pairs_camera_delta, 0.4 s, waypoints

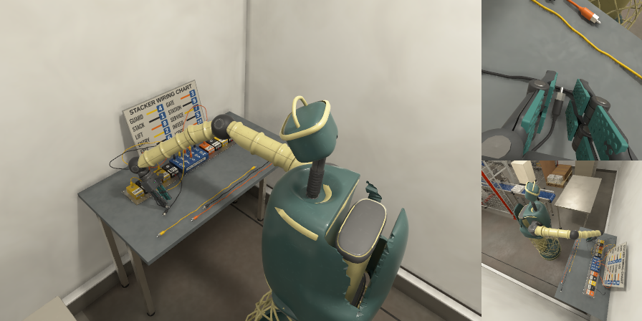R -392 201 1811, 50 77 39, -35 59 -72, 24. Base. Camera 2212, 1 -78 -63

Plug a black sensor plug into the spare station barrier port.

position x=-2 y=+25 z=+15 rotation rx=-0.6 ry=+0.2 rz=-1.8 | base forward=+0 left=+0 turn_left=+0.0
